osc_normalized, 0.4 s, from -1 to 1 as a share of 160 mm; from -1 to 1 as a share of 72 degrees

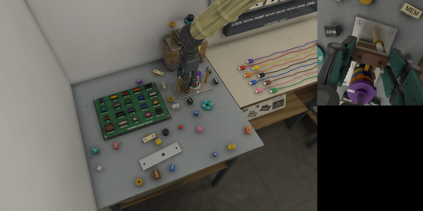R 767 -281 900, 0 0 -100, 91 -42 0, 51. Base. Camera 396 246 1679, 39 -38 -84, -71 -70 -2

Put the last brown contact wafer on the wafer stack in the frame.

[0.000, 0.000, 0.000, 0.000, 0.000, 0.000, -0.18, 0.000, 0.000, 0.000]
